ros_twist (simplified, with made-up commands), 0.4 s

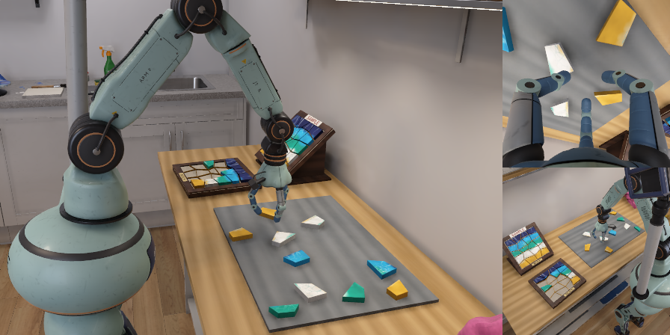R 429 33 77, -1 6 -100, -9 99 6, 54, tips 0 -35 147, 30 18 147, -30 18 147. Base. Camera 49 -1074 654, 26 90 -36, 96 -27 1

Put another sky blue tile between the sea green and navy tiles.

twist: {linear: {x: 0.031, y: -0.227, z: -0.012}, angular: {x: -0.07, y: -0.01, z: -0.43}}
gripper: {position: 0.054}
thumb: {thumb_x: 0.000, thumb_y: 0.000, thumb_z: 0.000}
index: {index_x: 0.000, index_y: 0.000, index_z: 0.000}
middle: {middle_x: 0.000, middle_y: 0.000, middle_z: 0.000}
cmd_vel: {linear: {x: 0.000, y: 0.000}, angular: {z: 0.000}}
